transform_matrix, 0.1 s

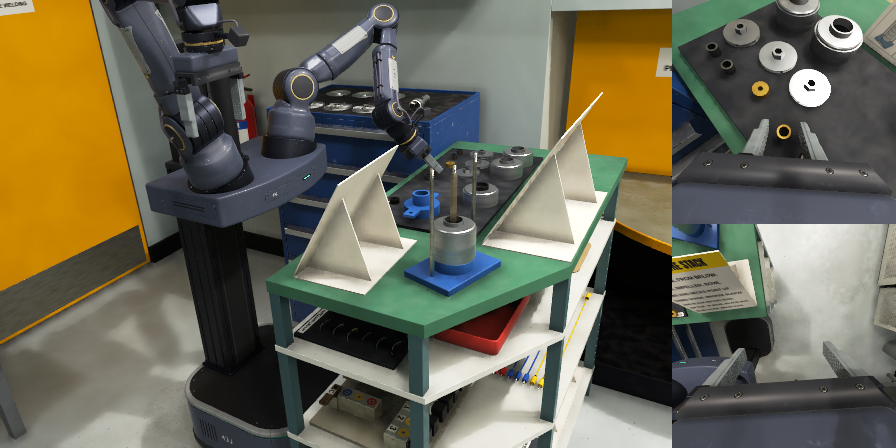R 343 -400 1217, 0 0 -100, 0 -100 0, 110. L 410 386 885, 44 46 -77, 72 -70 0, 42. Base. Camera 1067 -1106 1453, -52 75 -42, 84 54 -7
right matrix: 1.000 -0.001 -0.002 0.343 -0.001 -1.000 0.000 -0.400 -0.002 0.000 -1.000 1.217; gripper: 0.110
left matrix: 0.541 0.717 0.440 0.410 0.553 -0.697 0.456 0.386 0.634 -0.003 -0.774 0.885; gripper: 0.042
base: 0.000 0.000 0.000

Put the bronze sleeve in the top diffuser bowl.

right matrix: 1.000 -0.001 -0.001 0.343 -0.001 -1.000 0.001 -0.401 -0.001 -0.001 -1.000 1.217
left matrix: 0.541 0.717 0.439 0.408 0.553 -0.697 0.456 0.386 0.633 -0.004 -0.774 0.886; gripper: 0.002
